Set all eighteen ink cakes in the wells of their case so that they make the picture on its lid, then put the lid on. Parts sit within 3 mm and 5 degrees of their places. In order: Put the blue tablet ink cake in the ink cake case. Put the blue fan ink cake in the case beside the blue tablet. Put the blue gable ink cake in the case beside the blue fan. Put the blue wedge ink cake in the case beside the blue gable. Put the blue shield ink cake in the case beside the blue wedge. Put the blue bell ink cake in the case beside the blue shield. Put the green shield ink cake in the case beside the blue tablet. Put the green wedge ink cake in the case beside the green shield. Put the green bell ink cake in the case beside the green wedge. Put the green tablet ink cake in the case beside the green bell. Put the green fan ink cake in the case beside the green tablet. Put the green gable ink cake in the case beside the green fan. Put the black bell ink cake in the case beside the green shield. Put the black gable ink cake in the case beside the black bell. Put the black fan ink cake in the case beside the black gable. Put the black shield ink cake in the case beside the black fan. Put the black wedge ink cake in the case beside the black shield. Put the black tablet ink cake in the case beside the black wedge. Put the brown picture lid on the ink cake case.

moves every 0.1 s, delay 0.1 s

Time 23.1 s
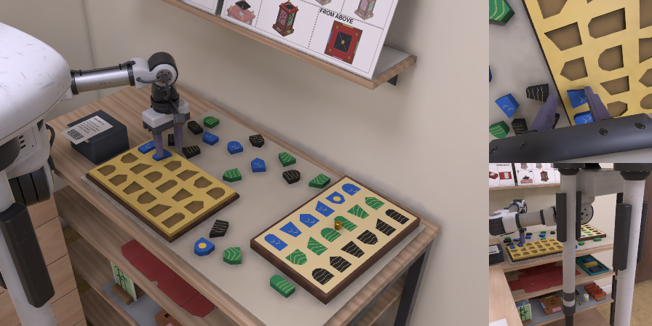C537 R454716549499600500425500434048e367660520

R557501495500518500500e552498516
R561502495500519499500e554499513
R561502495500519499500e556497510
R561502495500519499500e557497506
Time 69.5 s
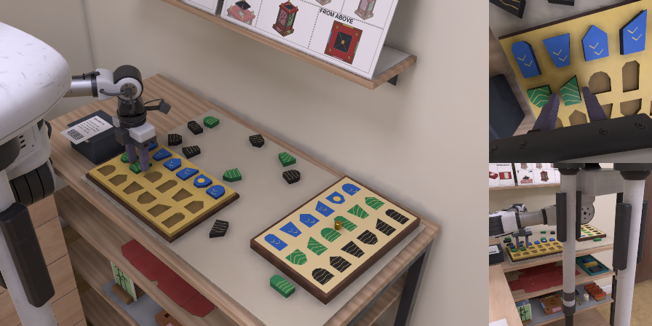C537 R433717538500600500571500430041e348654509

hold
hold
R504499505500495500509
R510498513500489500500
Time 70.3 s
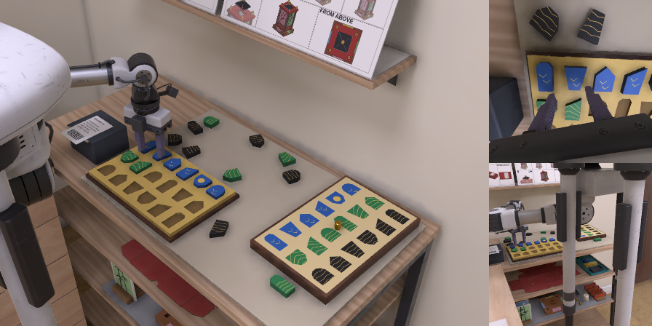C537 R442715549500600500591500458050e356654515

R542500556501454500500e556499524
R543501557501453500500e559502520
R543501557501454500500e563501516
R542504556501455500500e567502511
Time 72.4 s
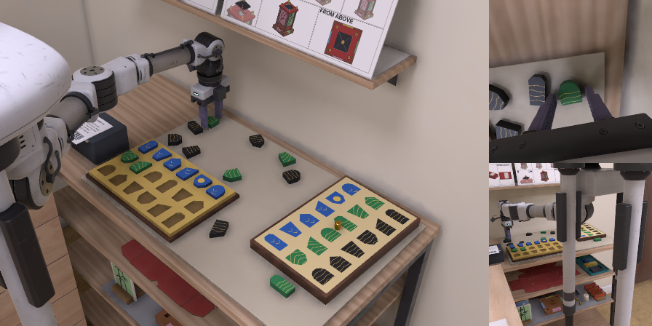C537 R476724596500600500562500578050e418658527

hold
R500500500500500500479
hold
hold
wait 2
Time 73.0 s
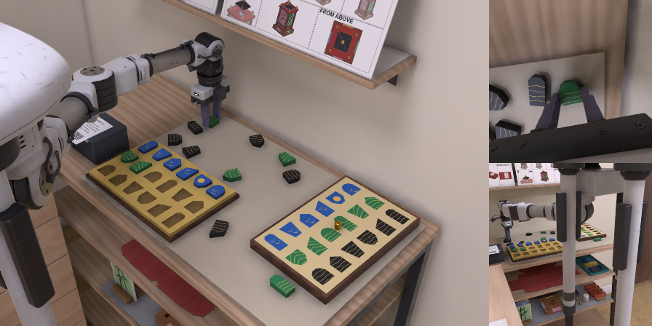C537 R476724596500600501563499578035e418658527

hold
R500495500500500500493
R500485500500500500504
R498481497500502500500
R496487492500505500500
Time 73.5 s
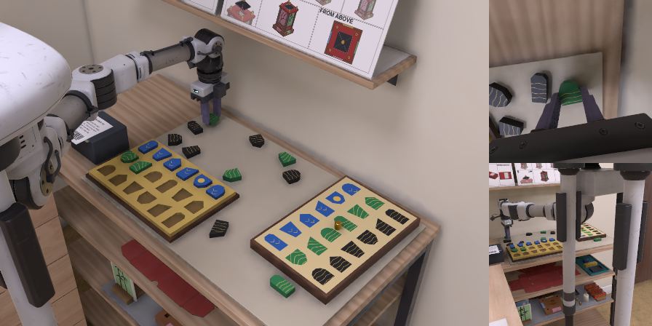C537 R476720596500600501563499578035e417657527

R491493482499512500500
R485494471499521500500e457496503
R479493459500529500500e445496501
R474493451500535500500e441497497
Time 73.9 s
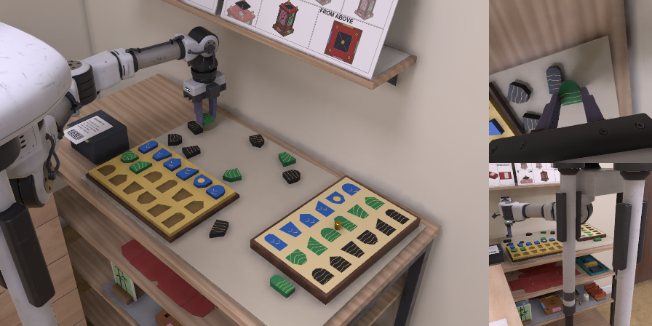C537 R472717587500600501578499562035e406655528

R472493446499538500500e442497493
R472493445498539500500e449497491
R472495445499540501500e454496489
R473497446499540500500e457497487
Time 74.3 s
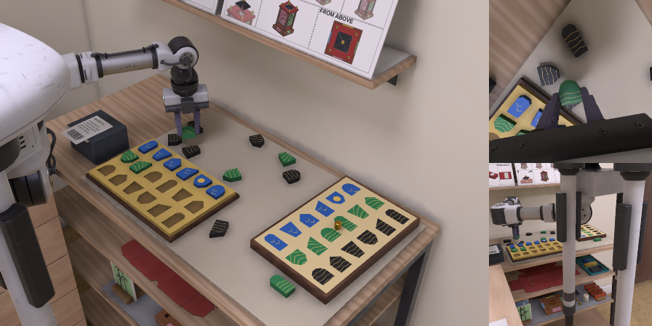C537 R461714565500600501599499514035e382654526

R472500445499539500500
R472501445499539500500
R474502448499537501500e467501484
R477502454499534501500e471498485
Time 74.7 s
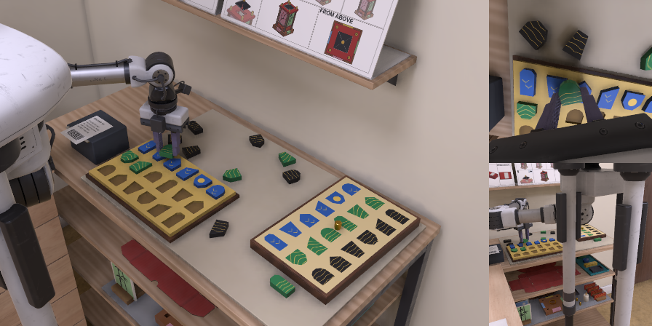C537 R450714543500600501591500460035e365654520

R482503463499527500500e477498487
R487505475499518500500
R493504487499510500500
R497503495
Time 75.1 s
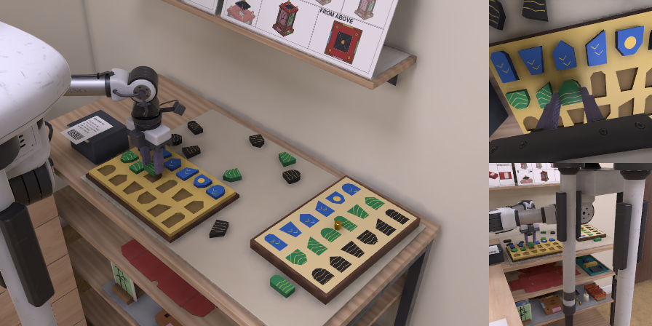C537 R443715529500600500573500432035e355653514

hold
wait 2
R501501500
R500503500
R500505499
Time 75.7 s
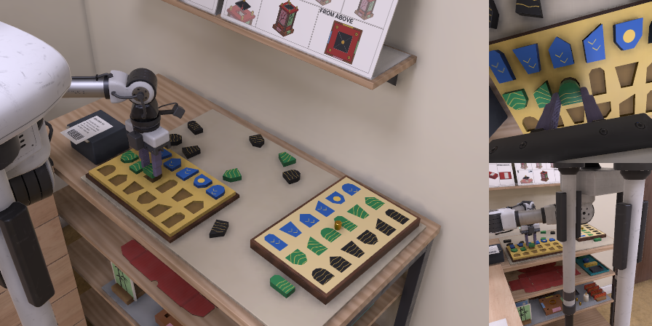C537 R443716529500600499572500430035e354654514

R500506500
R500506500
R500505500
R500505500
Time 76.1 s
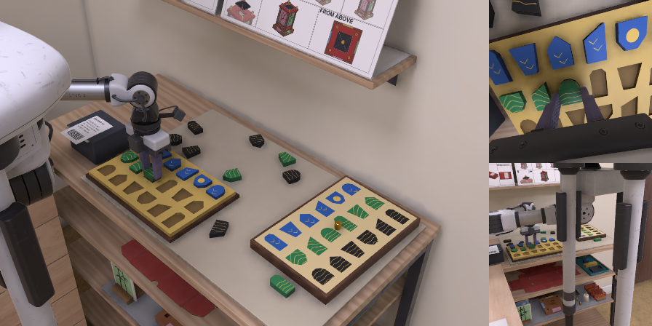C537 R443718529500600499572500430035e354655514

R500505500
R500505500
hold
hold
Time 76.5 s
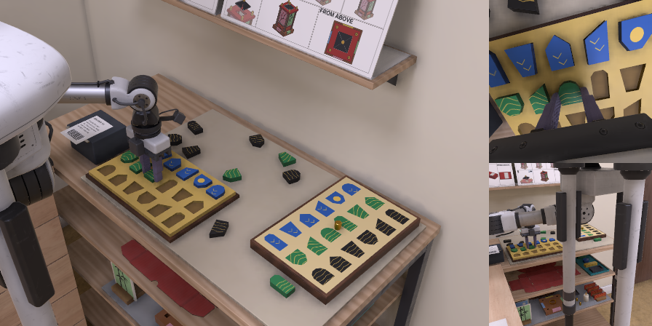C537 R443720529500600499572500430035e354656514

hold
hold
R500501500500500500515
R500501500500500500507
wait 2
R500495500
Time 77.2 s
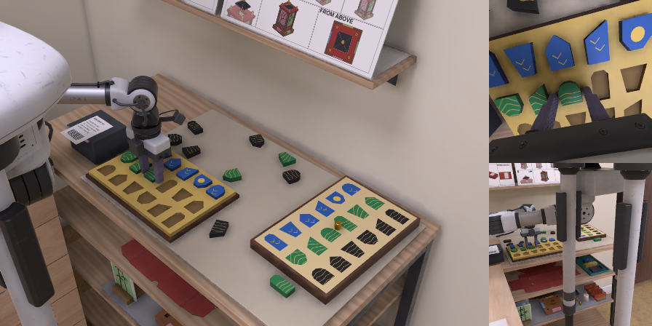C537 R443720529500600500572500430049e354656514

R500488500
R500486500
hold
hold
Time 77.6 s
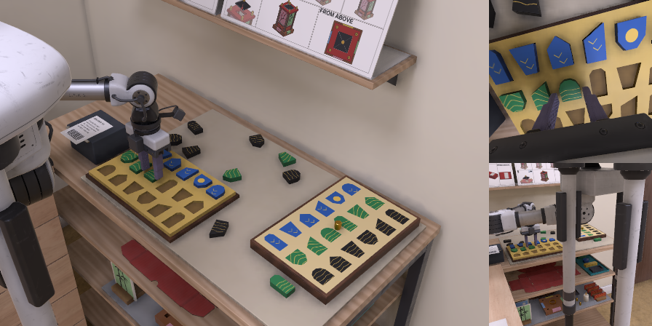C537 R443717529500600500572500430042e354654514

hold
hold
R504499495500497500495
R510498488500494500500
R521498477500488500500e519498511
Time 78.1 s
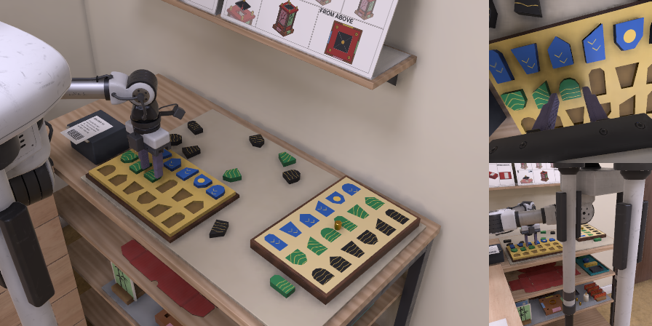C537 R443716528500600500573500431042e354654514

R530499467500483500505
R538500457500478500500
R543500452500474500500
R545500450500473500500
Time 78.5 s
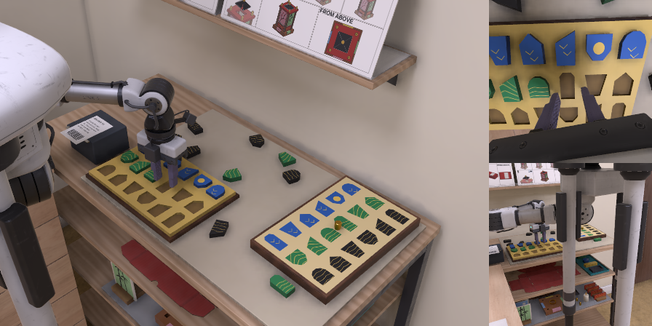C537 R455716515500600500586500449037e365655520

R546500449500473500500e561507518
R546500449500472500500e566505514
R545501449500472500500
R545501449500473500500
